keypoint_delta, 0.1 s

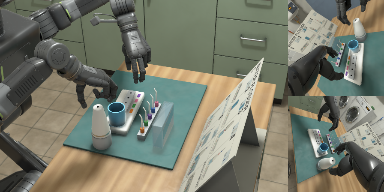R -167 779 1035, 0 100 0, 90 0 43, 60, tips 15 10 124, 24 84 126, 6 84 125, -10 41 66, -21 39 59. L -64 808 1218, 0 100 -1, -40 1 92, 66, tips 15 -6 124, 24 -87 125, 6 -88 126, -10 -40 66, -21 -39 59. Base. Camera 954, -2 60 80, 100 4 0

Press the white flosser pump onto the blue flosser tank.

R500501500495499498504499501t500500500i500500500m500500500r500499501l500500500 L518505536496499495505500509t500499500m500500500r500500500l500500500 B500500500
